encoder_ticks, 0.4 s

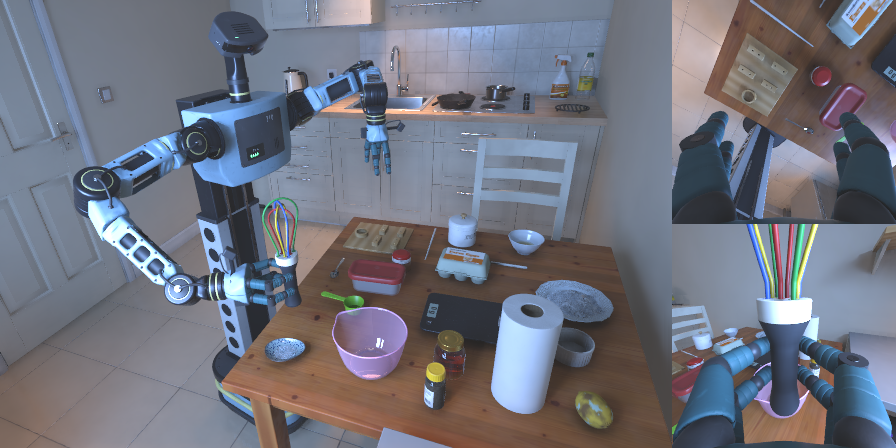R joints 17 88 -51 93 35 47 129, 518 -371 281, 77 64 0, 64 -77 0, 21, tips 19 -18 129, 19 19 130, -19 19 130, -19 -18 130. L joints 125 61 -115 122 -73 87 12, 395 220 331, 0 1 -100, 71 -71 0, 112, tips 19 66 131, 19 -66 131, -19 -66 131, -19 66 131. Torso joints 734. Base. Camera 1058 -913 788, -53 71 -45, 82 57 -7
2236,3046,1467,3109,2448,2580,3517,21,19,-18,129,19,19,130,-19,19,130,-19,-18,130,3467,2742,740,3442,1212,3032,2189,112,19,66,131,19,-66,131,-19,-66,131,-19,66,131,734,0,0,2048

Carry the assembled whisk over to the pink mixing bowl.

2240,3037,1469,3100,2436,2578,3528,6,19,11,114,19,-25,100,-19,-24,101,-19,25,96,3463,2735,739,3432,1212,3030,2186,112,19,67,131,19,-67,131,-19,-67,131,-19,66,131,734,34,3,2011
